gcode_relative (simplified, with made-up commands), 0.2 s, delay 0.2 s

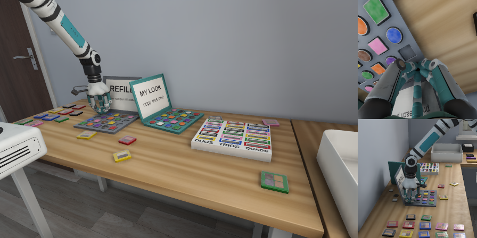R 581 89 28, 2 0 -100, 100 8 2, 10, tips 0 -12 145, 14 -4 146, 8 12 146, -7 11 146, -12 -4 145. Base. Camera -115 -586 333, 86 33 -38, 34 -94 -4

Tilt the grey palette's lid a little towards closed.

G91 G1 X1.0 Y-4.4 Z35.6 A0.0 B0.0 C0.0 S47.8
M100 (thumb) 0.0 -1.9 0.2
M100 (index) 6.1 -2.2 0.1
M100 (middle) 3.1 3.8 0.8
M100 (ring) -3.4 4.9 0.2
M100 (little) -1.9 -0.3 0.0
